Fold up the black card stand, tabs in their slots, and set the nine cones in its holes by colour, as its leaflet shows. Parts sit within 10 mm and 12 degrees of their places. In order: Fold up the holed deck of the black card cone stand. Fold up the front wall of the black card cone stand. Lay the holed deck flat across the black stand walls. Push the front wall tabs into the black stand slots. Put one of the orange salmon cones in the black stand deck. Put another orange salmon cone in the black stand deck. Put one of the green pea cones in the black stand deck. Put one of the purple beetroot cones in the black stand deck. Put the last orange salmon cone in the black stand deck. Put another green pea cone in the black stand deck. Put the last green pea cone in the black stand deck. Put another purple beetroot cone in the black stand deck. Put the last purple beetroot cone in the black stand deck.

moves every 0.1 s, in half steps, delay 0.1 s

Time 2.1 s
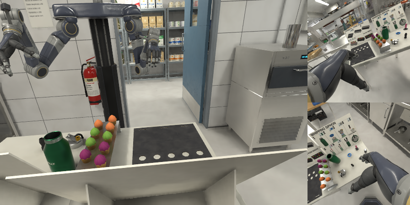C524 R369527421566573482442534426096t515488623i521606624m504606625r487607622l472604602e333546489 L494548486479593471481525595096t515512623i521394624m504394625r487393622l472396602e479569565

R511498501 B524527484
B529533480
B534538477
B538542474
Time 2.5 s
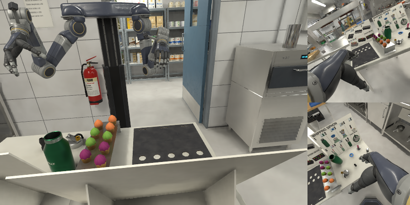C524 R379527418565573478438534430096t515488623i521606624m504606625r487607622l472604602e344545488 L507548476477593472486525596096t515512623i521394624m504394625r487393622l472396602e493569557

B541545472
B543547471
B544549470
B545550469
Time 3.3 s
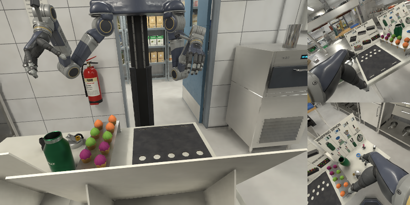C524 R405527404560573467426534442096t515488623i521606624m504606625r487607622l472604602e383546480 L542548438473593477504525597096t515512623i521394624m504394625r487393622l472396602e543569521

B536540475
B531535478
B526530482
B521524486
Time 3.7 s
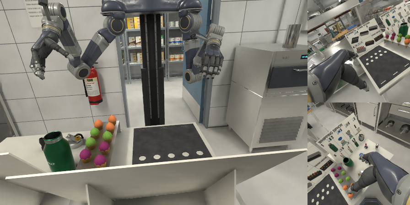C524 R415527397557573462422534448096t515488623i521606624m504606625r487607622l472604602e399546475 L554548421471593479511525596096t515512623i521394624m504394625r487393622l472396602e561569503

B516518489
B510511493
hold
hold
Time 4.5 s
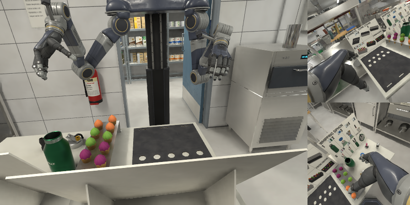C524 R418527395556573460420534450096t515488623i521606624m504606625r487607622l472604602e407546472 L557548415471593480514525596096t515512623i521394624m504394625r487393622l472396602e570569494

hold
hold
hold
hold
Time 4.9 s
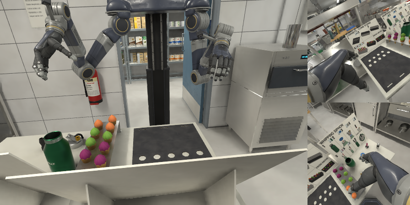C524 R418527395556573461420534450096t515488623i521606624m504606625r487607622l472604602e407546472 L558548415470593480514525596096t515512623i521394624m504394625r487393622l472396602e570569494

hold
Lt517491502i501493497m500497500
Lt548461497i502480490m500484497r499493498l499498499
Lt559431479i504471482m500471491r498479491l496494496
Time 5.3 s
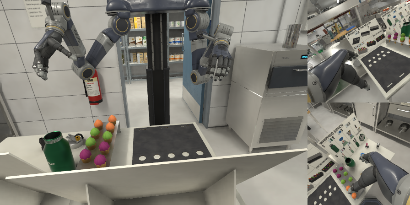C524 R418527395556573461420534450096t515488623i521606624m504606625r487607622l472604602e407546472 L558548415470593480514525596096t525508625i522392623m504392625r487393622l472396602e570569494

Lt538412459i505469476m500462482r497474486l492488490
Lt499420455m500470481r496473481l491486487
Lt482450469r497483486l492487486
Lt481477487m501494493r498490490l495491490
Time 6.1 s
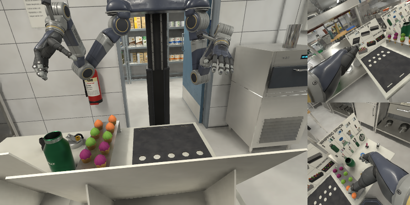C524 R418527395556573461420534450096t515488623i521606624m504606625r487607622l472604602e407546472 L558548415470593480514525596029t557397575i526359601m505347602r482355597l461379588e570569494

Ri495500500m501444473r501448487l503463506 Lt499499499
Ri495500500m502449457r502437457l507439486
Rm501472460r502458447l506446460
Rm501492479r502486460l505473455
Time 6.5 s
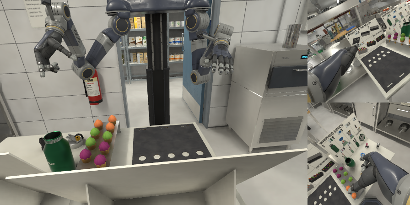C524 R418527395556573461420534450073t515488623i516605624m505547592r489545595l476552600e407546472 L558548415470593480514525596028t555396574i526359601m505346602r482355597l461379588e570569494

Rm501498493r501499487l501496473
Rm500499494r500500498l500500491
Rm500500495r500500498
Rr500500498l500500498 L501502502500502500500
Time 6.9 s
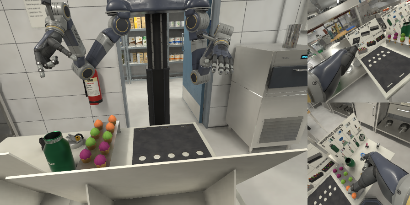C524 R418527395556573461420534450072t515488623i515605624m506543576r490540569l479539563e407546472 L558548415470593480514525596028t555396574i526359601m505346602r482355597l461379588e570569494

Rr500500498 L497508500502508499500
Rr500500498l500500498 L491520495507516496500
Rl500500498 L485534492510526494500
L482544491512536493500
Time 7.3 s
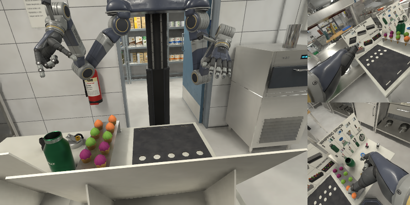C524 R418527395556573461420534450072t515488623i515605624m506544574r490540567l479539561e407546472 L556551414471595486523521595028t555396574i526359601m505346602r482355597l461379588e571569493

L481552493513544494500e530492480
L482558497516550494500e538490476
L486564502517552496500e538488473
L490564506517554499500e538486473
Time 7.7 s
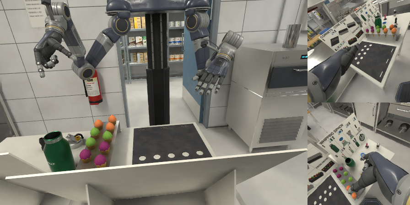C524 R418527395556573461420534450072t515488623i515605624m506544574r490540566l478539560e407546472 L552564413475596507556509582028t555396574i526359601m505346602r482355597l461379588e577567488

L499562511517554501500e539484472
L506556516517552504500e538482473
L513550518515546506500e538482476
L519544516514538507500e534482479
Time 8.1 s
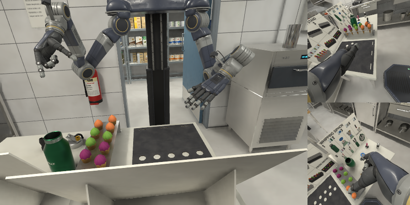C524 R418527395556573461420534450072t515488623i515605624m506544574r490540566l478539560e407546472 L552577416481594529584500554028t555396574i526359601m505346602r482355597l461379588e585564482

L521536516512530508500e530484483
L520528515509524508500e525484487
L516520513506516508500e518488490
L512512508504510505500e512492493
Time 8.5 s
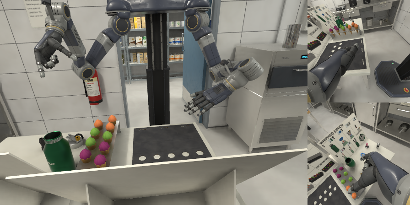C524 R418527395556573461420534450072t515488623i515605624m506544574r490540566l478539560e407546472 L556585420484590541594502534028t555396574i526359601m505346602r482355597l461379588e592560479

hold
hold
L500498503500500500500
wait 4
L501500504
hold
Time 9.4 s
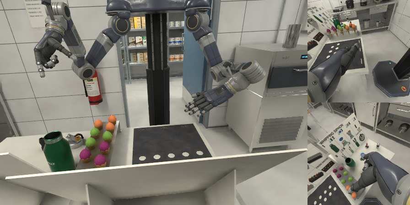C524 R418527395556573461420534450072t515488623i515605624m506544574r490540566l478539560e407546472 L557586421484589543595503531028t555396574i526359601m505346602r482355597l461379588e593559478

hold
hold
L501498502
R516500497500492506500
R552506485500472516500
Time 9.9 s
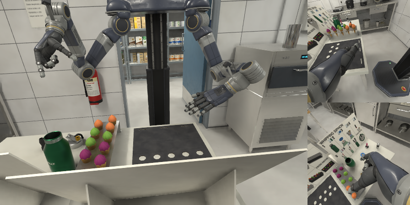C524 R419527395556573461421534450072t515488623i515605624m506544574r490540566l478539560e407546472 L557586421484589543595503531028t555396574i526359601m505346602r482355597l461379588e593560478

R600512473499446527500
R645520470497422539500
R679528480493404550500e516482445
R699536500491392555500e521478438
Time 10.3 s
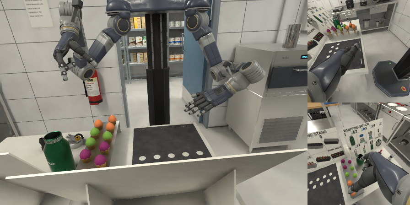C524 R443531389549586486447516417072t515488623i515605624m506544574r490540566l478539560e409544465 L557586421484589543595503531028t555396574i526359601m505346602r482355597l461379588e593560478

R700544523487386553500e530480436
R684546544483388548500e535482439
R654542556482402541500e536484449
R616534554486422530500e532488460
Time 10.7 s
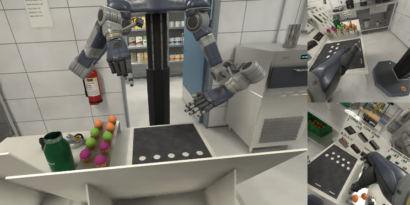C524 R484542396513599504525500403072t515488623i515605624m506544574r490540566l478539560e414539451 L557586421484589543595503531028t555396574i526359601m505346602r482355597l461379588e593560478

R573524540490446519500e522492476
R532512523494474508500
hold
R498500504502500499500
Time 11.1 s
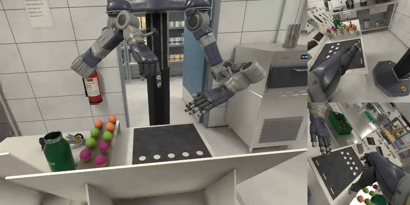C524 R497546402499600500556500417072t515488623i515605624m506544574r490540566l478539560e419537445 L557586421484589543595503531028t555396574i526359601m505346602r482355597l461379588e593559478

R498498501
hold
R503502497t500505502i500490502 L500504503
R517512483t500512501i500483498 L500522503
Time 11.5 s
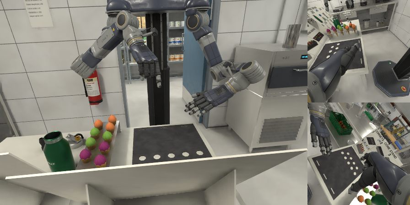C524 R497546402500600500555500417072t515488623i515605624m506544574r490540566l478539560e419537445 L557586421484589543595503531028t555396574i526359601m505346602r482355597l461379588e593559478

R534524466i500484497 L500542503
R550534450t500511499i500487489 L501554502
R558540441t500510494i501488484 L501556502
R562544437t500512487i501489487 L500550503
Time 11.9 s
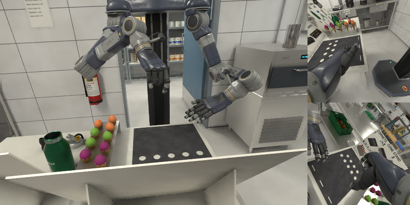C524 R504551395500600501555501417049t515500624i515586620m506544574r490540566l478539560e425537441 L557594421484589543595503531028t555396574i526359601m505346602r482355597l461379588e592560479

R561546439t500512484i500497493e546492471 L500540503500500500500
R559550443t501511488i500498499e546494474 L498520501
R553558445t500501501i501495500e547500481 L498504501
R548568452t500505504i502489498m500500497r500500498l501501498e545506491
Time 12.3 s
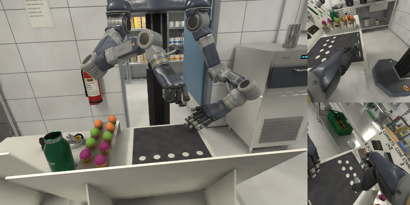C524 R519564379500600501555501417028t516517608i516576608m506544574r490540566l478539560e435536435 L557603421483589543595503531028t555396574i526359601m505346602r482355597l461379588e590561480

R541578458t500502498i500499500m500499500r500500501l501500500e543512498
R531588469t500501494m500500501r500500501e537518503
R523592478r500500501l500500501e532520507
R520594480t500501498e532518510
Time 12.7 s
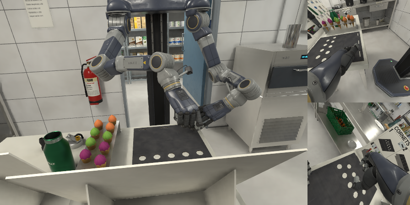C524 R527582370499600501555501417024t516519607i517573607m506543574r490540566l479539560e445538433 L557603421484589543595503531028t555396574i526359601m505346602r482355597l461379588e590562480

R516590484t501505499i501495499m500500499r500500499l500500499
R509566489t501510498i502490497m500500497r500500497l500500497
R506540495t500501500i500501500m500499500r500500501l501500500
R503522497m500500501r500500501l500500501
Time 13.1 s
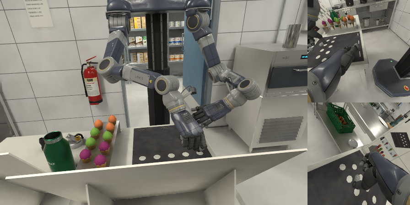C524 R531599367500600501555501417016t517525605i518567606m506544573r490540564l479539558e452541435 L557603421483589543595503531028t555396574i526359601m505346602r482355597l461379588e590561480

R500510500t500495501
R500504500
hold
hold
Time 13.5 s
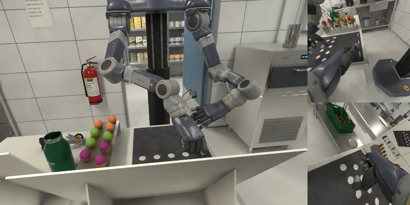C524 R531601366500600500555500417023t517521606i517573607m506544574r490540566l479539560e454542435 L557603421483589543595503531028t555396574i526359601m505346602r482355597l461379588e590561480

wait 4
R498498504
R497498505 L497498503
hold
hold
R498502501 L498500501
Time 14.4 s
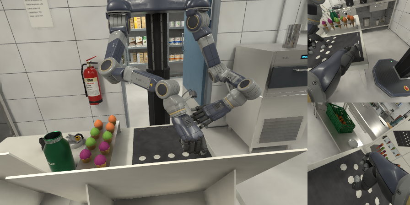C524 R531601366500600500555500417023t517520606i517573607m506544574r490540566l479539560e453542435 L557603421483589543595503531028t555396574i526359601m505346602r482355597l461379588e590561480

R496522498 L496514498
R493544498 L493528498
R494544500 L494530500
R496530501 L497524503
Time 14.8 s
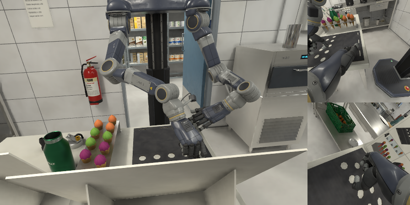C524 R530607366500600501555501417023t517520606i517573607m506544574r490540566l479539560e455543436 L557606420483589543595503531028t555396574i526359601m505346602r482355597l461379588e590561479

R498514501 L500520503
L500518503
L498512504500500500500l498499498
L497508503l497499498
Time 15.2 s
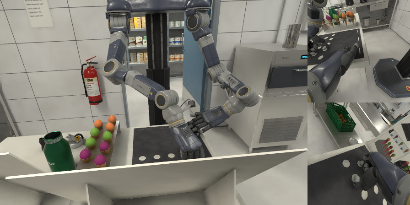C524 R530611366500600500555500417023t517520606i517573607m506544574r490540566l479539560e456544437 L557610420483589542595504531028t555396574i526359601m505346602r484354596l463378586e589562479

L497506503r498501502
Ll496500498
Rt500504500i500497501 Ll495500498
Rt500505500i500496501 Lr497501501l495500497
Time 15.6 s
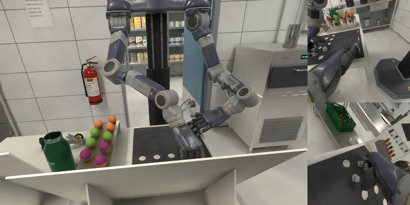C524 R530611366500600500555500417023t517520606i517573607m506544574r490540566l479539560e456544437 L557611420482589541595505531028t555396574i526359601m505346602r484354596l463377586e589562480

Ri500495500 Ll495500497
Rt500503500i500495500 Lr497502501l495500497
Ri500495500 Lr497501500l495500496
Rt500502500i500495500 Lr497502502l495499495
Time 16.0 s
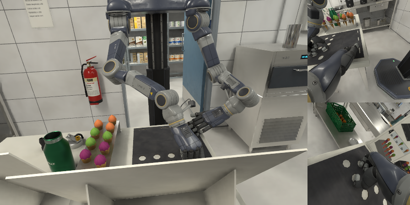C524 R530611366500600500555500417016t517525606i517568607m506544574r490540566l479539560e456544437 L557611420481589541595506531028t555396574i526359601m505346602r483355597l461377586e589562480

Rt500499499i500498499 Lr497501500l495499495
Rt500503498i501495498m500500497r500501498l500500498 Lr497502501l497497494
Rt500507497i501492496r500500497l501500497 Lr496501499l499500499
Rt500508498m500500497 Lr496501499l503501504
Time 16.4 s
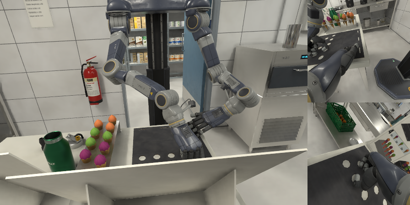C524 R530611366500600500555500417016t517524606i517567607m506544574r490540566l478539559e456544437 L556611420481589541595506531028t555396574i526359601m505346602r484355597l456375580e589562480

R497498503497500500500t500509497i502490496m500500497r500500497l501501497 Lr495502500l504502506
R497484505486500499500i501491497m500500497r500500497 Lr495500498
R496470508472500498500t500505499i501493498m500500497l501500498e467516517 Lr494499497l502502504
R498462510466500497500t500504499i501494498m500500497r500500497l500500498e465522524 Lr494500497
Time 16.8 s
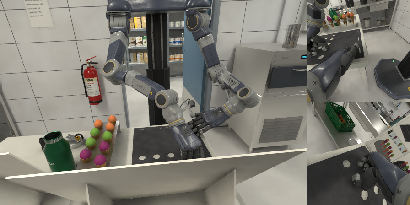C524 R530610366500600496555496417015t517526606i517567608m506544569r490540562l479540555e454545438 L556611420481589541595506531028t555396574i526359601m505346602r484355597l459375583e589562480

R499462511466500497500t500503499i501495498m500500497l500500498 Lr494499496l501502502
R500464513468500496500t500505498i501494498m500500497r500501497l500500498 Lr494498494
R499466514468500496500t500506497i501494497m500500497l500501498 Lr496500497l501502502
R499468517467500499500i501493497 Lr498500499
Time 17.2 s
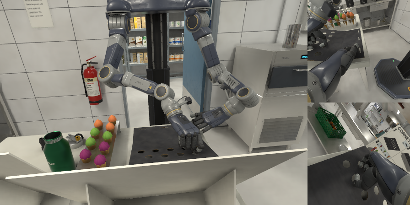C524 R530602367502596471555474420015t517525607i517566608m506544566r491540559l479540553e448551445 L556611420482589541595505531028t555396574i526359601m505346602r480353593l461376584e589562480

R497466518466500500500t500507496i501492496m500501498r499501499 Lr499501502l500503503
R498468520466500497500t501508496i502491496r499501499l500501499 Lr500501502l499502501
R497470521466500497500t501509496 Lr501502503l498502501
R495472522466500497500r500501499 Lr501502503
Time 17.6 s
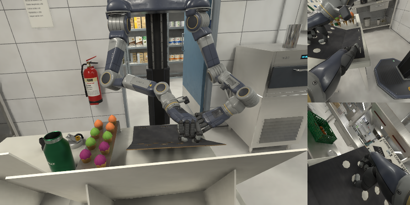C524 R530596369504587450555457428015t517525607i517566608m506544563r490541557l479541552e446560457 L556611420482589541595505531028t555396574i526359601m505346602r478352592l462377585e589562480

R497474524466500497500 Lr502502503l498502500
R497476524465500498500r500501499e505520553 Lr503502504l497502500
R496476527465502498500e503514544 Lr503502504l497501499
R495478528466502497500 Lr503502504l497500498
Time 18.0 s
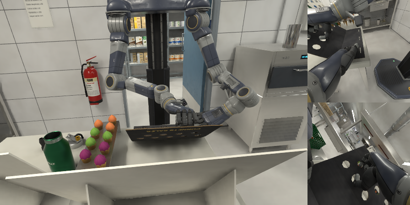C524 R529589374506569428554437444015t518525607i518566608m506545563r490542556l478541551e448566471 L556611420482589541595505531028t555396574i526359601m505346602r480353593l461377585e589562480

R496480529466500497500 Ll497500498
R496482529466500497500 Lr501502502l496499497
R499484527472500498500 Lr501503504l496500497
R500494506494500500500 Ll496499496
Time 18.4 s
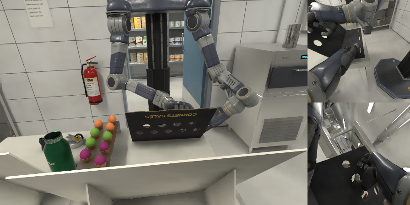C524 R529584380506549413552424461015t518525607i518566608m506545563r490543556l478541551e447568479 L556611420482589541595505531028t555396574i526359601m505346602r482353595l461376584e589562480

R500506482520500502500 Lr501503504l496498495
R501512470531500503500 Lr501504505l497498495
R501514470534500503500 Lr501505506l497498495
R502514475535500502500 Ll497498495
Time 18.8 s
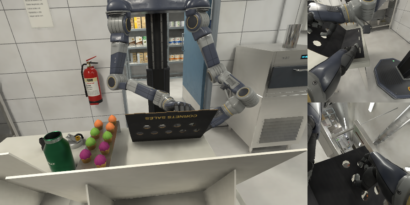C524 R529586377506556417553428455015t518525607i518566608m506545563r490543556l478541551e448567477 L556611420482589541595505531028t555396574i526359601m505346602r482353594l459375582e589562479

R501516476534500500500 Lr501506507l497498494
R501520476533500501500 Ll498498494
R502522477534500503500 Lr501506507l499497493
R500524479535500502500 Lr501507508l500497494
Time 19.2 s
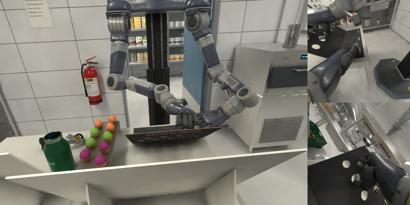C524 R529591372505575434554443438015t518525607i518566608m506545563r490543556l478541551e449565469 L556611420482589542595505531028t555396574i526359600m505346602r483353595l457373580e589562479

R500526482533500501500t500507497i500493497 Lr500507508l502501501
R499516490520500502500t500502499i500498499 Ll503503504
R499504498508500501500t500499500i500501500 Lr500507508
Rt500497500i500502500 Lr500507508l501502502
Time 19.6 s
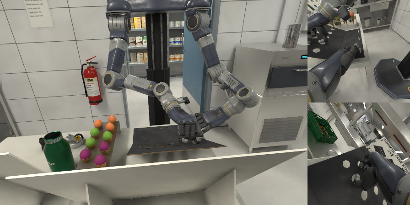C524 R530596369503588452555459428015t517525607i518566608m506545563r490543556l478541551e449560457 L556611420482589542595505531028t555396574i526359600m505346602r483354596l459374582e589562479

Rt500496501i500504500 Ll500501502
Rt499495501i500505500 Lr499506506
Rt499497499i499505499m500499505r500500503l500500503 Ll500501501
Rt499499499m500498507r500499504l500499503 Lr498506506l500501501
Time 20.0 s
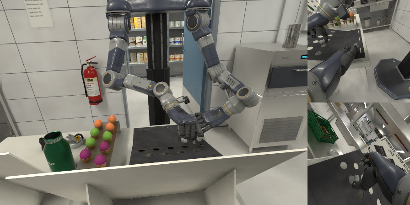C524 R530596369504588453555459427020t518522608i518569608m506545563r490543556l478541551e448559456 L556611420481589541595505531028t555396574i526359600m505346602r484355597l460376584e589562480

Rt500501499m500498508r500498507l501498506 Lr498507507l499501500
Rt500501499m500500506r500499504l500499504
R498496504m500501504r500501504l500500503 Ll500503502
R497480513m500501503r500500502l500500502 Lr498507507l500502502
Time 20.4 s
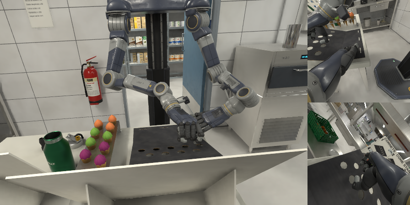C524 R530596369504588453555459427022t517520607i517573607m506543571r490541562l479540556e448559457 L556611420481589541595505531028t555396574i526359600m505346602r483355597l460376583e589562480

R499464517500502500500r500500502 Ll500504504
R504458507506508498500 Ll500503503
R509462492513514497500t500499500i500501500r500499501l501500501 Ll500503503
R516466476519518497500r500499501
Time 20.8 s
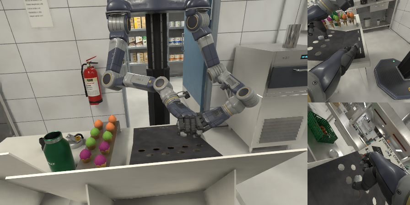C524 R530590371503589455553460425022t517521606i517573607m506544574r490541564l478540558e448559456 L556611420481589541595506531028t555396574i526359600m505346602r483356598l460378585e589562479

R520470465523522496500t499498500i499502500 Lr498506506
R522470461525526495500r500500501l500499501
R520470462523526496500t500498500i500502500 Ll500502503
R520468462523526496500i500501500
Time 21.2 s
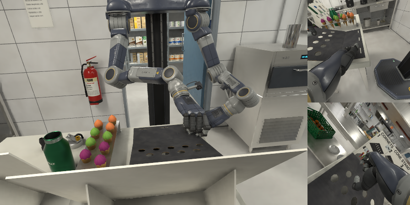C524 R534584364500595470538473412025t516519606i516575607m506544574r490540566l479539559e457551444 L556611420481589541595506531028t555396574i526359600m505346602r483356598l460378585e589562479

R520468462525526495500t500498500i500502500
R520470462525524495500
R519472463523524496500 Lr497506506
R514476470519520497500t500499500
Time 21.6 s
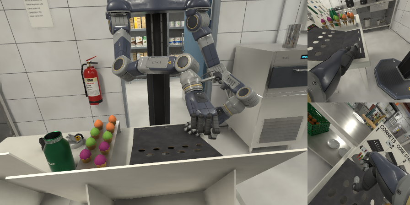C524 R538578357499599487521487403027t516517606i516576607m506544574r490540566l479539560e470538434 L556611420481589541595506531028t555396574i526359600m505346602r483356598l460378585e589562480

R510482481513514497500
R504490492 Ll499502503
Lr497505506
Ll499502502
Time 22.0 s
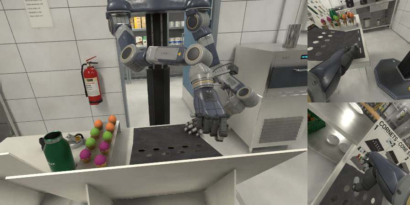C524 R541574351500600500508500400029t516517607i516577607m506544574r490540566l479539560e480529431 L556611420481589541595506531028t555396574i526359600m505346602r483356598l460377585e589562480

Ll499503503
hold
Lr497507506l499502502
Rt500499501i500501502
Rt501495508i500507510m500501511r500500503l500500501 Lr497506505
